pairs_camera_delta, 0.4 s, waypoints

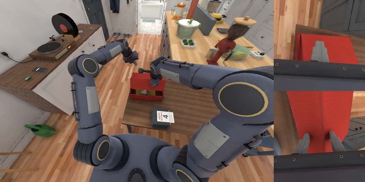R 111 -68 649, 3 23 97, 8 -97 23, 48. L -9 -233 781, 40 28 88, 92 -17 -36, 0. Base. Camera 688, 0 -61 -80

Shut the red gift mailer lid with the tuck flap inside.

R: position x=+0 y=+0 z=+1 rotation rx=+0.1 ry=+0.0 rz=+0.0 grip=-1 | L: position x=+49 y=+25 z=+38 rotation rx=+0.5 ry=+0.1 rz=-0.7 grip=+2 | base forward=+0 left=+0 turn_left=+0.0
